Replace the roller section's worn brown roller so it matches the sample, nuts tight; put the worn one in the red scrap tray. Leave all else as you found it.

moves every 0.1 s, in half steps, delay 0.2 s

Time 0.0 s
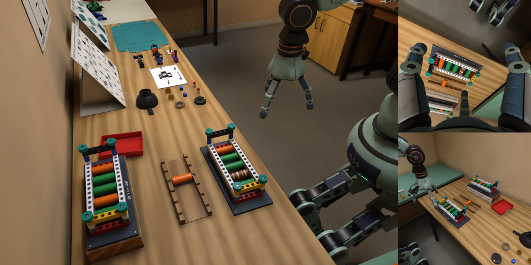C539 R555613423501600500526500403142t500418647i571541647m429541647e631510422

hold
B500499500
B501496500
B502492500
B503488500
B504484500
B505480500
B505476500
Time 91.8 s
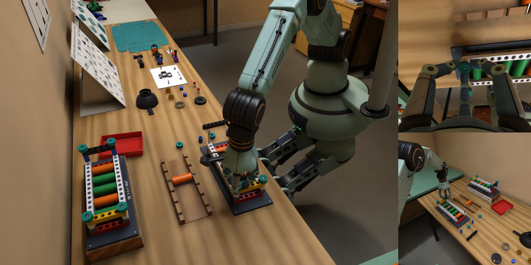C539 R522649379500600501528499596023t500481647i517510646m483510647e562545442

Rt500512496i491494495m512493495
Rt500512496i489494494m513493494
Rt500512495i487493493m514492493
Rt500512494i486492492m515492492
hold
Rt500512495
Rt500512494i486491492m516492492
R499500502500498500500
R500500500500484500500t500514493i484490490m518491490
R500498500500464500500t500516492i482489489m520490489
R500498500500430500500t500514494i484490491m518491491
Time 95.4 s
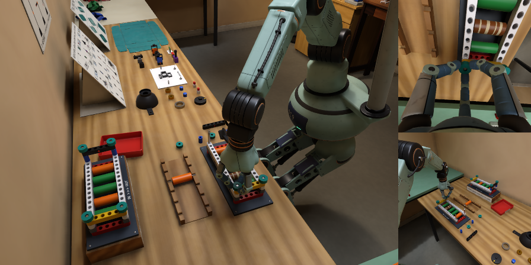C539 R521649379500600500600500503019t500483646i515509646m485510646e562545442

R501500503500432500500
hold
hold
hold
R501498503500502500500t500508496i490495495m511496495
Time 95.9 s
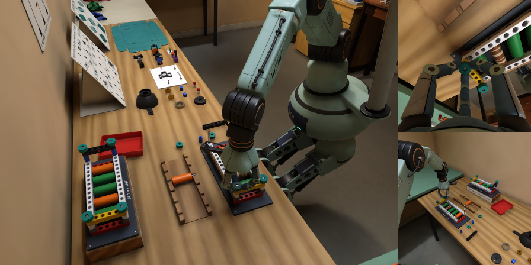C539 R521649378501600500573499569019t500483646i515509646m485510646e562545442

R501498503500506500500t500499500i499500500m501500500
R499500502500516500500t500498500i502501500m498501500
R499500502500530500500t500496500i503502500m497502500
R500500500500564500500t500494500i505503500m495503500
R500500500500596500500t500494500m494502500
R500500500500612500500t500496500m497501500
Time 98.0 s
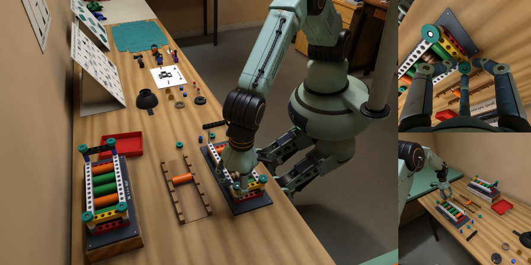C539 R521649379500600501417501444033t500475647i521512647m478513646e562545442

R500500500499614502500
R500500500499616502500
R502500501500616500500
R500500500500616500500
R500500500500616500500
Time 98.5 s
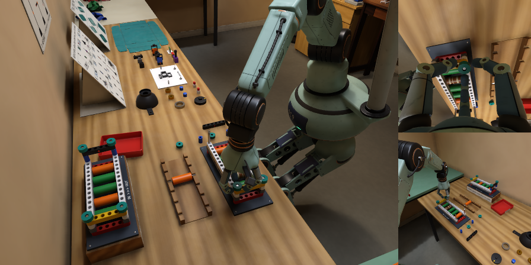C539 R521649379500600501412500547033t500475647i521512647m478513646e562545442

R500500500500614500500
R500500500500614500500
R500500500499608502500
R500500500499566502500
R500500500500524500500
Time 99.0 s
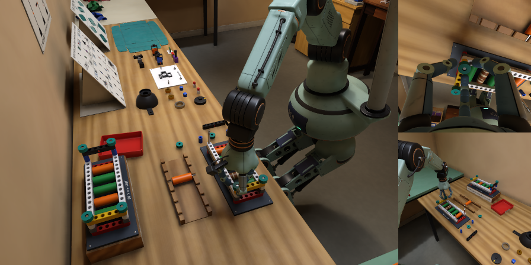C539 R521649379501600501500499600033t500475647i521512647m478513646e562545442

R500500500
hold
Rt500505500i496498500m504497500
R500500500500498500500
R500500500500496500500t500505500i496498500
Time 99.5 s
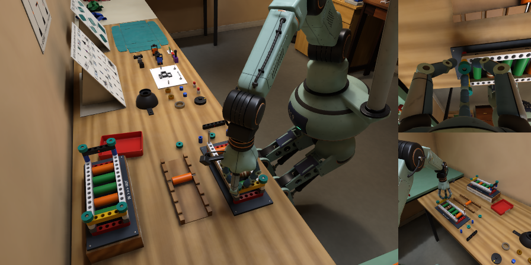C539 R521649379500600501530499595033t500475647i521512647m479513646e562545442

R500500500500494500500t500505500i496497500m504498500
R500500500500490500500t500505500i496497500m504498500
R500500500500484500500t500500499i496497500m504498500
R500500500500474500500t500504498i497498498m504498498
R500500500500440500500t500510495i489494494m511494494
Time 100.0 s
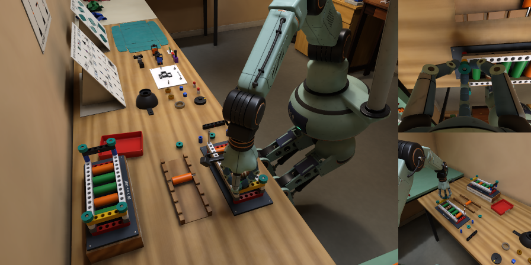C539 R521649379500600501523499597022t500481647i516509647m483510647e562545442

R500500500500404500500t500516493i483490489m518490489
R500500500500388500500t500516492i483489489m518490489
R502498501500386500500t500517492i481489488m520489488
R502498501500384500500i482489489
R500498500500386500500i481490489
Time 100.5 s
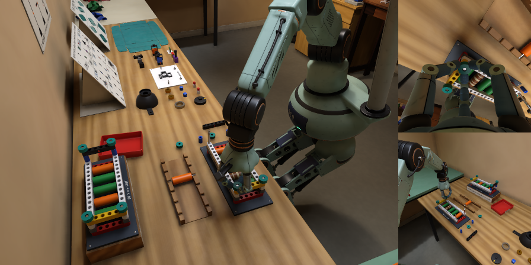C539 R521649379500600501451500587019t500482646i515508646m484509646e562545442

R500498500500386500500
R499498502500386500500
R499498502500384500500
R499498502500386500500
R500498500500384500500
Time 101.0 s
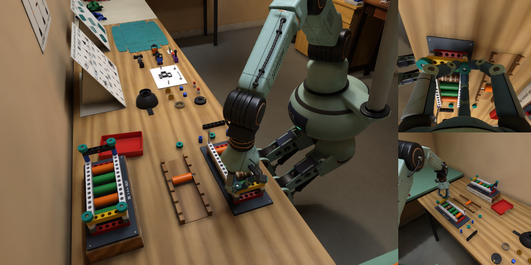C539 R522649379500600500400500498018t500483646i515508646m485509646e562545442

R500498500500386500500
R500498500500386500500
R500498500500386500500
R500498500500384500500
R498498499500384500500
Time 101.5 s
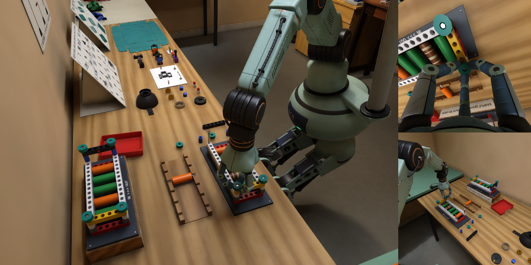C539 R522649379500600500455500411018t500483646i515508646m484509646e562545442

R498498499500386500500
R500498500500386500500
R500498500499386502500
R500498500499386502500
R501498498500386500500
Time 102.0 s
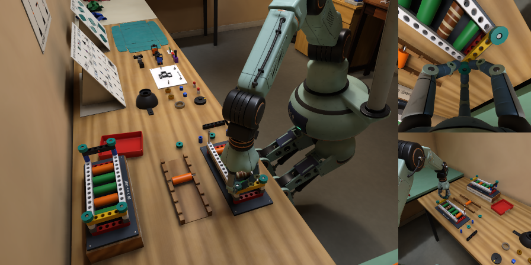C539 R522649379501600500559500419018t500483646i515508646m485509646e562545442

R501498498500386500500
R501498498500384500500
R501498498500386500500
R501498498500386500500
R500498500500392500500i481491489m519487488
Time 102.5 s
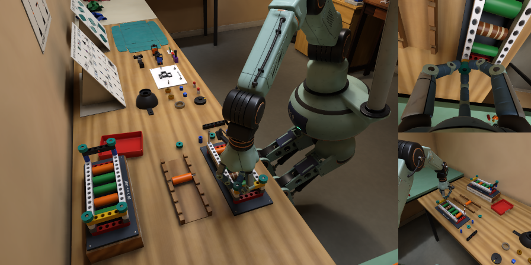C539 R521649379500600500599500513018t500483646i515508646m485509646e562545442

R502498501500432500500
hold
R503498499500496500500
hold
Rt500512494i485493492m515491491
